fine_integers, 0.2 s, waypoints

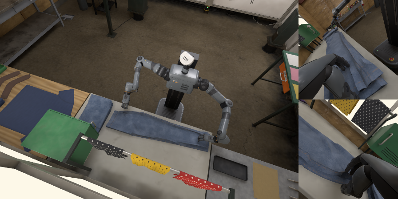R 442 -474 898, 20 1 -98, 98 4 20, 37, tips 17 20 123, 26 73 124, 6 74 124, -15 73 121. L 515 378 839, 0 -4 -100, 0 100 -4, 84, tips 17 4 123, 28 -96 125, 6 -96 124, -17 -96 121. Base. Camera 1103 -88 2290, -50 -12 -86, -30 95 5
44203,-47439,89776,20657,21617,2203,3668,1692,2035,12339,2595,7338,12437,560,7369,12446,-1492,7318,12128,51493,37828,83876,-37,31406,-681,8382,1673,405,12328,2809,-9618,12489,560,-9634,12448,-1701,-9624,12133,0,0,0

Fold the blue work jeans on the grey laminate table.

44266,-47390,89689,20659,21619,2189,3700,1681,2048,12339,2611,7382,12442,560,7444,12433,-1539,7333,12133,51493,37828,83476,-35,31481,-654,7130,1673,-894,12528,2809,-9018,12589,560,-9234,12448,-1601,-9024,12133,-76,0,-2
